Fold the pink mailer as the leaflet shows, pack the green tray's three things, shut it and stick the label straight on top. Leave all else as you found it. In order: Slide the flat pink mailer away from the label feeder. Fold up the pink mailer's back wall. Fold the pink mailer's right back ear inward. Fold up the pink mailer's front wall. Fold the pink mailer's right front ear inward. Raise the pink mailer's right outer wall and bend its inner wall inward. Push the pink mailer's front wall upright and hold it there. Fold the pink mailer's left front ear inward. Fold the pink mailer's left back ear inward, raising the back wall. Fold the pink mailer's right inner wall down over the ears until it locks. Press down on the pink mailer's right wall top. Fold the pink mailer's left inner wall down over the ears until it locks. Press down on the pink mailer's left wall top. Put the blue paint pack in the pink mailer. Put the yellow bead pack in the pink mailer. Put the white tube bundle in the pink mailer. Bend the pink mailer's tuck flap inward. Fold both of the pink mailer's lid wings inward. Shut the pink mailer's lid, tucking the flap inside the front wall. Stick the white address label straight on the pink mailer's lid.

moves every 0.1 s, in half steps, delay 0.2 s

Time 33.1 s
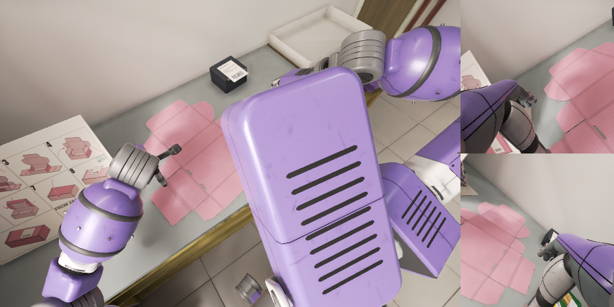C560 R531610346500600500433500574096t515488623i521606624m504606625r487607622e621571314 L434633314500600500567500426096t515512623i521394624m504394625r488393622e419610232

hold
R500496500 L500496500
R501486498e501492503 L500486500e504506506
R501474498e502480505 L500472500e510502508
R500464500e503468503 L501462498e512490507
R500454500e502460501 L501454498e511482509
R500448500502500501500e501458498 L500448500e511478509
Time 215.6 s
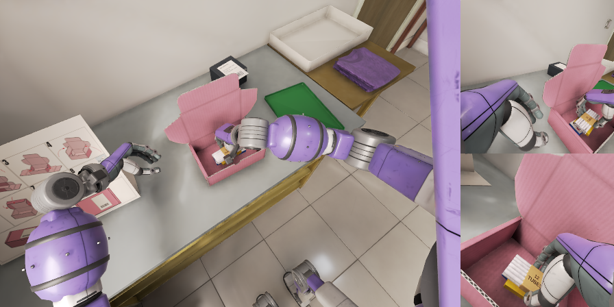C560 R487652340499600500438499578038t515517625i521570625m504569625r487568622e577616316 L439625315563577514522500402024t515473624i521434626m504434626r487434622e439609218

Rt500497500i501507501m500506501r500504500
Ri501508501m500507501
Ri501508500
Ri501506500m500505500
Rt500502500i500500499m500504501
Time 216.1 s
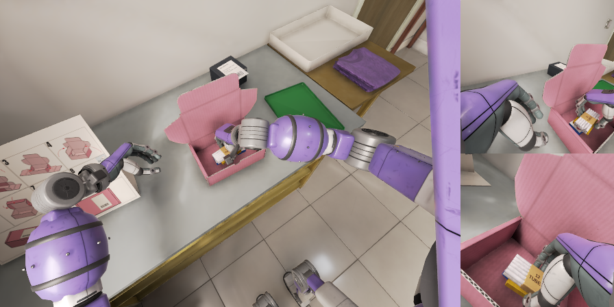C560 R487652340499600501438499578046t515513625i521574625m504574625r487573622e578616316 L439625315563577514522500402024t515473624i521434626m504434626r487434622e439609218

Ri500498500
hold
Rm500502502
hold
Rm500501502
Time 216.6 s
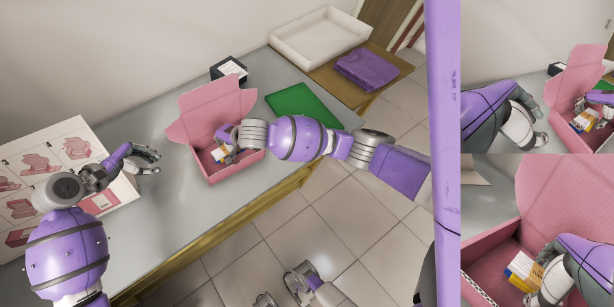C560 R487652340499600501438499578047t515514625i522577625m504577624r487574622e578616316 L439625315563577514522500402024t515473624i521434626m504434626r487434622e439609218

hold
Rm500500502 L500500500500502500500t500501500i500499500m500498500r500498500
Ri499499500 L502500492500512506500t500507500i500493500m500493500r500493500
R502506499m500499501 L504500485498524514500t500512500i500488500m500488500r500489500
R504486499i500499500 L507502481499530518500t500516500i500484500m500485500r501488500
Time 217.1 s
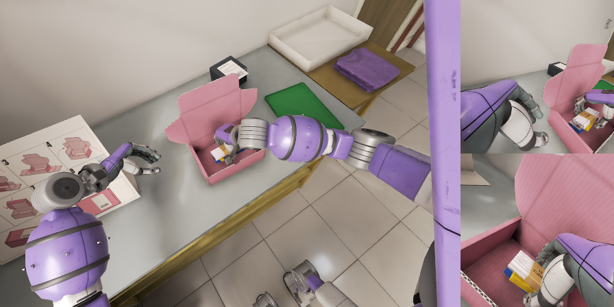C560 R487652340499600501438499578048t515515625i522577625m504577626r487574622e578616316 L439625315563577514522500402024t515473624i521434626m504433626r487433622e439609218

R508460500m501498500 L509504482501532519500t500518500i500483500m500484500r501486501
R506438502i500501500m500501500r500502500e497472520 L511502482502532517500i500487500m500487500r500486500
R503430503500500500500t500503500i500498500m500496499r500498500e494468521 L510502484504532517500
R502428501509504506500t500508500i500493500m500493499r500495500e498476516 L511504488506532518500
R503430497517508513500t500512500i500490500 L513506491506532518500t500501500
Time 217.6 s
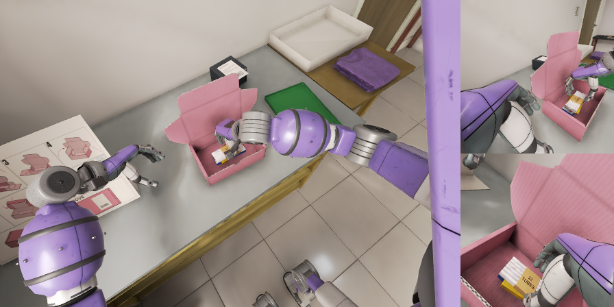C560 R488645340500600500438500578047t515515625i521576625m504576626r487574622e578613318 L441626310552585500496502400067t515494625i521412626m504412626r488414622e438607220

R502428494523510516500t500506500i500495500m500494500r500495500 L515506491506532518500
R500428494525510517500t500505500i500496500m500496500r500496500 L516504496508532517500
R498428493527512517500t500505498i500497499m500498499 L515506498508534517500
R496430493527510517500t500501500i500499500m500498500 L515508500509532515500
R495432495527506517500t500505499i499498500m500498500 L516510502511532513500
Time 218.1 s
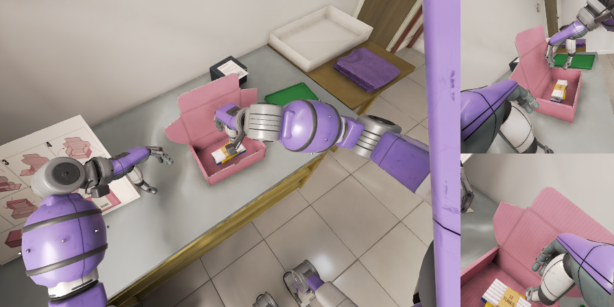C560 R488625340489598516444480581028t515525625i521568625m504568626r487568622e578609321 L444628307535593492465505406073t515497624i521409626m504409626r487409622e438605223

R493432496525502515500t501512497i499494499m500496499e494482509 L517510505513532514500
R489430501527502515500t499500500i500500501m500501500e493478513 L519512507513534514500
R486430507527500517500t499496501i500502500m500501500 L518512509513534514500
R483440510527500517500 L517514513515534512500
R482446514525500515500i500501500 L517512515516532510500
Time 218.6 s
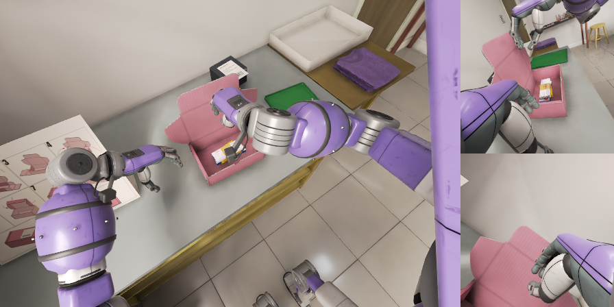C560 R486605340476588541454453575014t516534623i521563625m504564625r487566622e575606322 L447630308520598494438507422073t515497624i521409626m504409626r487409622e439605226

R476454521522500512500 L519516515516532508500
R471462532514500508500 L520516518516532508500
R464470544511500507500e484480506 L527526522511522505500
R459474554509500506500e482480506 L539536525
R471484540507500506500e487488503 L531532516
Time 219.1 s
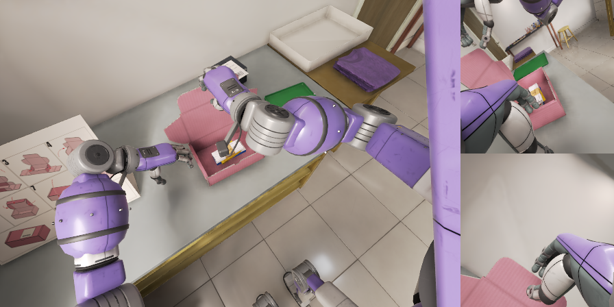C560 R480591345466575557461433564023t515528624i521566625m504566625r487566622e572603324 L452634312510599504416510446073t515497624i521409626m504409626r487409622e442606232

R487494517
L502500501
hold
hold
hold
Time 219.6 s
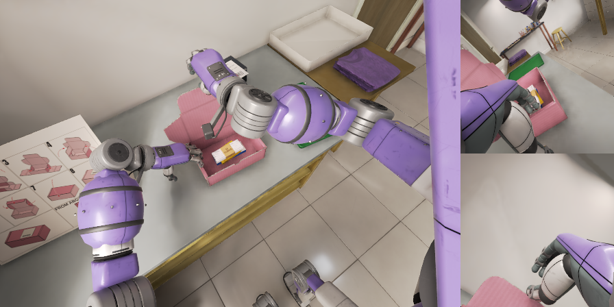C560 R474587353463570561464429560023t515528624i521566625m504566625r487566622e569600324 L458640316509599505414511450073t515497624i521409626m504409626r487409622e445608234

R501528498 L499512502
R501554496t500503500i500497500m500498500r500497500 L499524502
R501560498t501504499i500497499m500499500r500496500 L499532502
R500546500t501514496i500492498m500496499 L500528500
R500526500t500501500i500499500m501500500 L499524498
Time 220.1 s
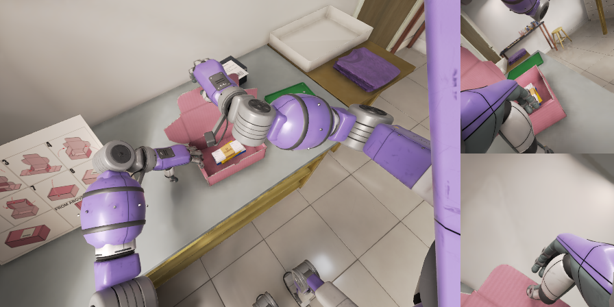C560 R474594353463571561464429560020t515529624i521564626m504565625r487565622e570603323 L458643316509599506414511450073t515497624i521409626m504409625r487409622e446609234

Rt501508498i500495499m500497499 L499522498
Rt502514495i500491497m500496498r500496500
Rm500495498 Li500501499
Rt501510497r500496500
Rt500506498i499493498m500499500
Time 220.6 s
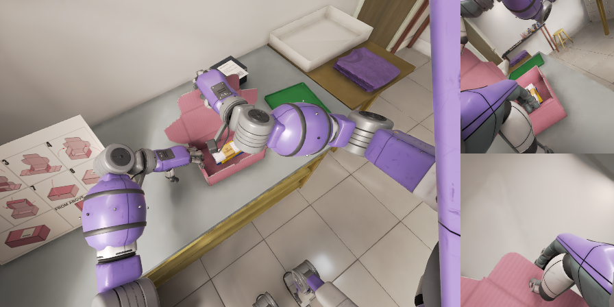C560 R474599353463570561464429560004t516540621i521559624m504560623r487560622e572606322 L458643316511599508414513450073t515497624i521409626m504409624r487409622e446610234

R497500505t500504499i499495499m500500501 Lm499501503
R497500505t499501500i500497500
Rt499499501i500499500m500502501 Li500500501
R499500504t499497501
Rt499496501i499500500m500502501 Lm499501503
Rt499496501i500501500
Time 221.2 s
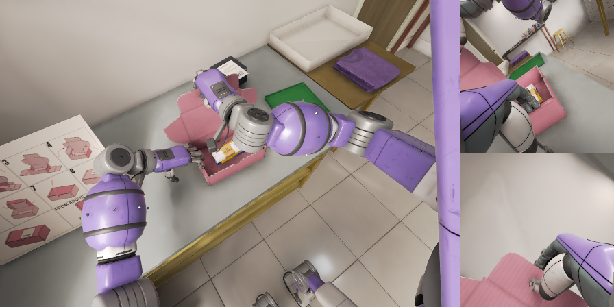C560 R474599353463571561464429560005t516539622i521559625m504560624r487558622e572606322 L458643316511599508414514450073t515497624i521410625m504409625r487409622e446610234

R499502502t500504499i500497499m500499500r500499500
R500504500t502516494i500491497m500496498
R501504498502500501500t503526488i499485494m500493497
R501504496
R503504495504500501500i500484494m500494498r501493497e508500502
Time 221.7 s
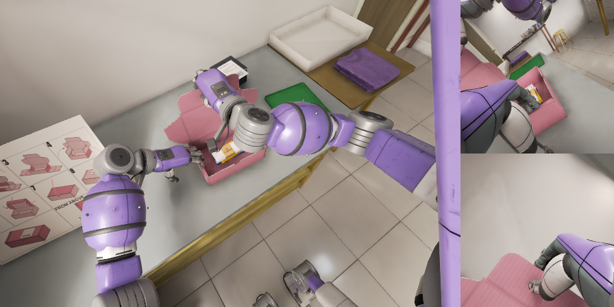C560 R474599353463570561464429560006t515538623i521558624m504560624r487558622e572606322 L458643316511599508414514450072t515497624i521410626m504409625r487409622e446610234

R504504493507500504500t502520491i500484494r501492497
R504506491509500506500
R504508491509500504500m500494498
R504512491513500507500
R506516491522500512500 Lm499500502
